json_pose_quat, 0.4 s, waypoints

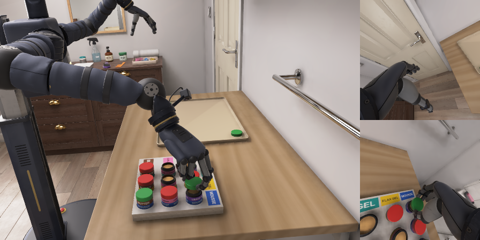R 375 -723 78, 0 0 -100, 49 -87 0, 33, tips 14 24 124, 24 72 125, 6 71 125, -10 43 56, -22 42 51. L 495 269 320, 0 0 -100, -100 0 0, 96, tips 15 12 123, 21 -106 124, 4 -106 125, -13 -107 122, -28 -104 102. Base. Camera 183 -1261 467, 28 88 -38, 95 -32 -6
{"right": {"position": [0.375, -0.723, 0.078], "rotation": [0.002, -0.968, -0.253, 0.000], "gripper": 0.033, "thumb": [0.014, 0.024, 0.124], "index": [0.024, 0.072, 0.125], "middle": [0.006, 0.071, 0.125], "ring": [-0.010, 0.043, 0.056], "little": [-0.022, 0.042, 0.051]}, "left": {"position": [0.495, 0.269, 0.320], "rotation": [0.000, -0.707, 0.707, 0.000], "gripper": 0.096, "thumb": [0.015, 0.012, 0.123], "index": [0.021, -0.106, 0.124], "middle": [0.004, -0.106, 0.125], "ring": [-0.013, -0.107, 0.122], "little": [-0.028, -0.104, 0.102]}, "base": [0.000, 0.000, 0.000]}

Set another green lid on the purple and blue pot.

{"right": {"position": [0.375, -0.722, 0.063], "rotation": [-0.002, -0.968, -0.253, 0.001], "gripper": 0.018, "thumb": [0.016, 0.047, 0.118], "index": [0.022, 0.060, 0.122], "middle": [0.006, 0.060, 0.121], "ring": [-0.011, 0.043, 0.056]}}
